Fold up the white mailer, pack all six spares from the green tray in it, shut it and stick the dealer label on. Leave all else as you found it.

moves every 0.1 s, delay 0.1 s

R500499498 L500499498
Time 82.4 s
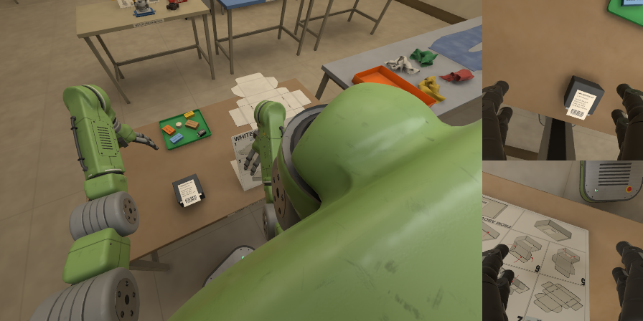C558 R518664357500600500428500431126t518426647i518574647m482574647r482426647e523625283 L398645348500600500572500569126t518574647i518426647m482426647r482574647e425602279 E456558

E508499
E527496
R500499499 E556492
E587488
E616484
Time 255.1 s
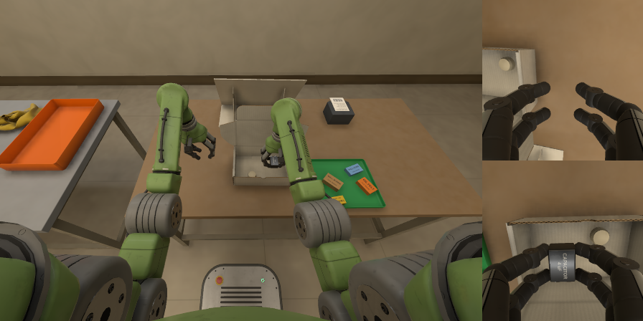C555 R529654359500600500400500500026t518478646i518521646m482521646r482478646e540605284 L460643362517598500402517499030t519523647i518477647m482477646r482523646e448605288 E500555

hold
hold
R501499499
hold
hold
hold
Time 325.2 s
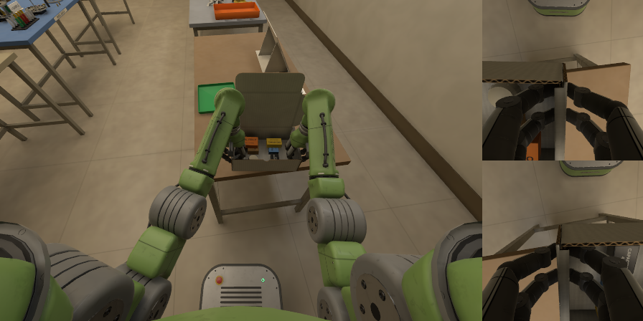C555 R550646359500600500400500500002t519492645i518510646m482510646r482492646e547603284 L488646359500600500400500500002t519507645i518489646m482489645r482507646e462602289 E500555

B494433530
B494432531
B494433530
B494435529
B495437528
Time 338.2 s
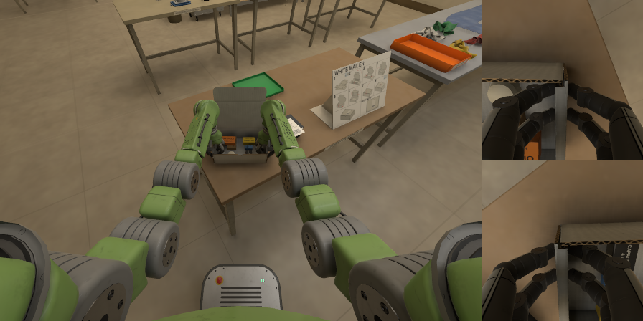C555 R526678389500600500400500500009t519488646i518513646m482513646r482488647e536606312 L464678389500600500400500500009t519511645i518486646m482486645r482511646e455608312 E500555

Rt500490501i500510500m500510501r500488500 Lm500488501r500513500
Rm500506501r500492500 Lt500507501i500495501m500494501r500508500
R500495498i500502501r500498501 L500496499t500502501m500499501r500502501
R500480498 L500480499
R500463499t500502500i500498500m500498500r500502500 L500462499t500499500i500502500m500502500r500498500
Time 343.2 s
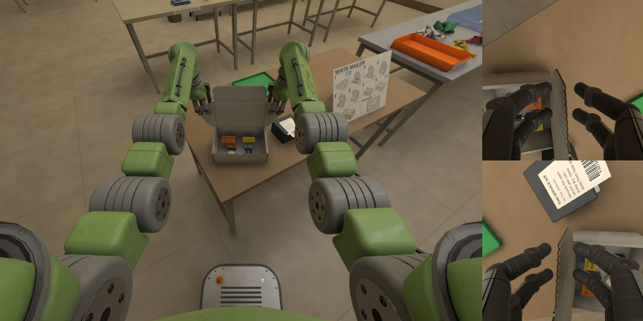C555 R532636418490597521500521402026t519479647i518521647m482521646r482479647e542581328 L456636418510597521500479598026t519521647i518479647m482479647r482521647e449582328 E500555

Ri500495500m500495500r500505500 Lt500495500i500505500m500505500
Rt500506500i500495500m500495500r500505500 Lt500495500i500505500m500505500r500495500
Rt500506500i500495500m500495500r500505500 Lt500495500i500505500m500505500r500495500
Rt500506500i500495500m500495500r500505500 Lt500495500i500505500m500505500r500495500
Rt500506500i500495500m500495500r500506500 Lt500495500i500505500m500505500r500495500
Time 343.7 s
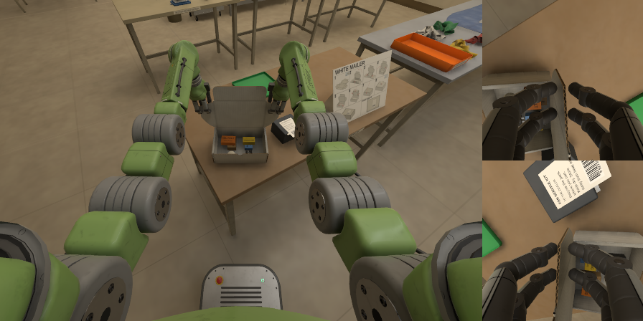C555 R532636418490597521500521402009t519489647i518514647m482514646r482486647e542581327 L457636418510597521500479598011t519513647i518486647m482486647r482514647e449582327 E500555

Rt500506500i500495500m500495500r500506500 Lt500495500i500505500m500505500r500495500
Ri500495500m500495500r500506500 Lt500495500i500505500m500505500r500495500
Rt500501500i500495500m500495500r500506500 Lt500495500i500506500m500506500r500495500
Rt500500499i500499499m500495500r500501499 Lt500498500i500501500m500501500r500495500
Rt500508496i500490495m500492496r500510495 Lt500489494i500517491m500518491r500484492
Rt500521489i500474485m500476486r500527484 Lt500477486i500533478m500533478r500468479
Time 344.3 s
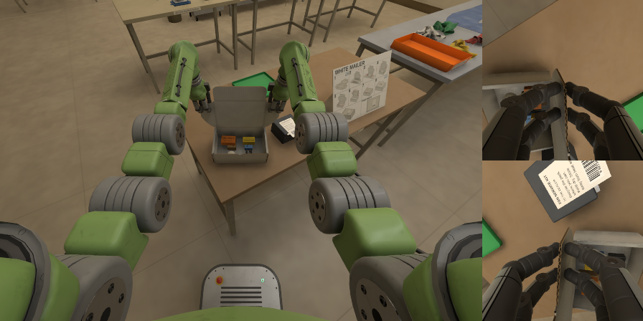C555 R532636419490597521500521402001t519493648i518510648m482508647r482492648e542581328 L457636418510597521500479598001t519507647i518491648m482491648r482508647e449582328 E500555

Rt500531480i500461472m500463472r500541470 Lt500469478i500543465m500543465r500459466
R500499497500501500500t500533478i500457468m500459468r500543466 L500499497501498500500i500542467
R499499494500507501500t500531478 L501498493501492499500i500541468m500541468r500460468
R499499490501514501500r500541467e497515492 L501498490501485499500t500471480i500541469
R498499488501518501500i500458469e496520491 L502499488501482499500
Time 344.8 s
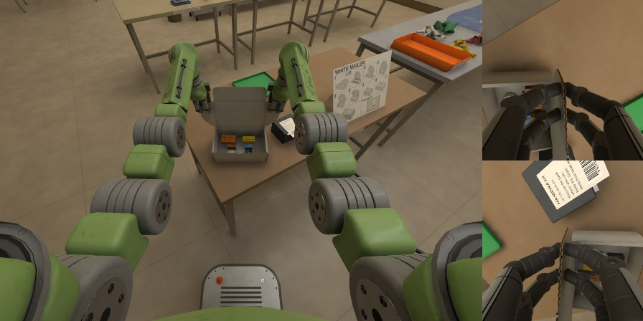C555 R532636418490597521496521402000t519496646i518508646m482507646r482494646e542582327 L457636417509597522495479598000t519505646i518493645m482494646r482506646e449584326 E500555

R498500488501519502500m500460469 L503499488501482498500
R497501489501518502500 L503500489501482498500
R496501490501518502500 L503500490501482498500
R496501489501518502500 L503501490501482498500
R496501489501518503500 L504501490502482497500e504512492
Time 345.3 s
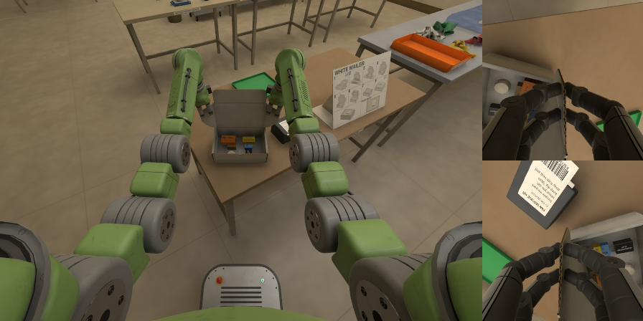C555 R531637413496597526463523410000t519495646i518507646m482507646r482494646e540592321 L457637413504597526463477590000t519505646i518493645m482494646r482506646e451593321 E500555

R496501489502518504500 L505500489502482496500e503513492
R495501489502518504500 L505500489502481496500e503512492
R495501490502518504500 L505501490503482496500
R495502490503518504500 L505502491503482496500
R495503490503518505500 L505502491503482495500
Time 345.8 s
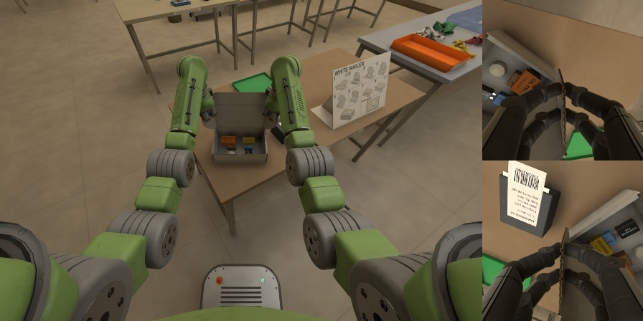C555 R530638409500595530434522428000t519496646i518507646m482507646r482494646e538598315 L459638408500595530434477571000t519505646i518493645m482494646r482506646e453601315 E500555

R494503491504517506500 L505502491504483494500
R494503491504517506500 L505502491504483494500
R494503491504517507500 L505502491505483493500
R494504491505516507500 L506503491505484493500
R494504491506516507500 L506503492505484493500
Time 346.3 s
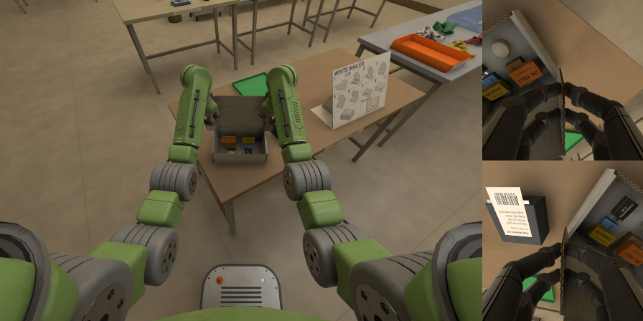C555 R527640404501593536413519455000t519496646i518508646m482507646r482495646e537605309 L461640404498593536412481544000t519505646i518493645m482493646r482506646e454607309 E500555

R494504492506516507500 L506503492506484493500
R494505492506516508500 L506504492506484492500
R494506492506515509500 L506505493507485491500
R495506493507514509500 L505505493507485491500
R495505493507514509500m500459468r500541468 L505504493507485491500
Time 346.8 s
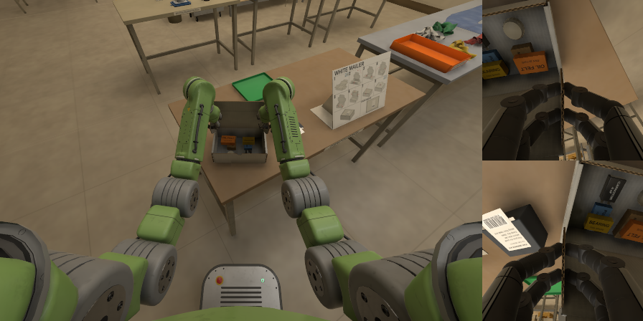C555 R525642401501589545402509484000t519496646i518508646m482507646r482495646e536612301 L464642401498589545402491515000t519505645i518493646m482493646r482506646e455614301 E500555

R496507493508514509500 L504505493508487491500
R497510492511508508500 L503509491512492492500
R498513490515502507500 L502512489515498494500
R500516488517498506500 L500514488517502495500
R500517489518496505500 L500516489518504495500
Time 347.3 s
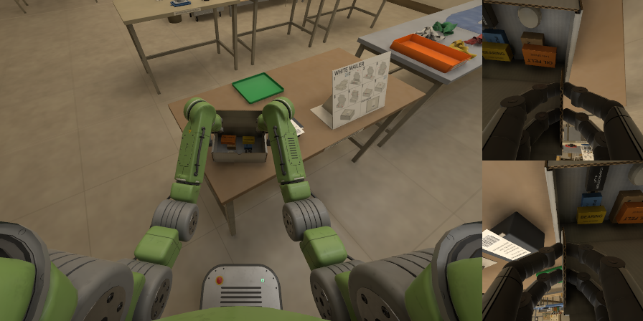C555 R523646397497580560400495502000t519496646i518508646m482507646r482495646e538622288 L466646397502580560400505497000t519505645i518493646m482493646r482505645e454625288 E500555

R501518491518495505500 L500516490518505495500
R501517492516495505500 L499515492517505495500
R501511495510497503500t500529480i500457467m500458466 L500510495511503496500
R500505498 L500503498
hold
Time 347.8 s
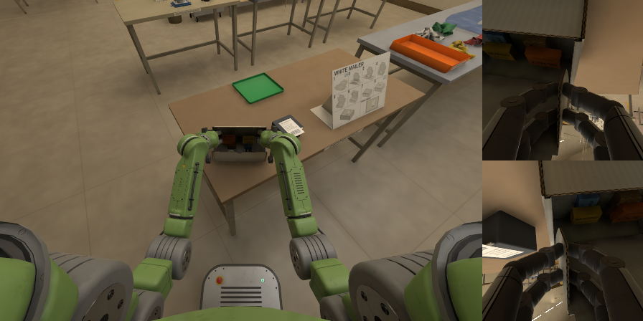C555 R523653394487560579401487493000t519497645i518508646m482507646r482495645e542634271 L466653394513560579401513506000t519504645i518492646m482493646r482505645e450636270 E500555

Lt499473481i500542467m500542466r500462470
Rm500458466r500539470
hold
L501497499
L501497498
hold
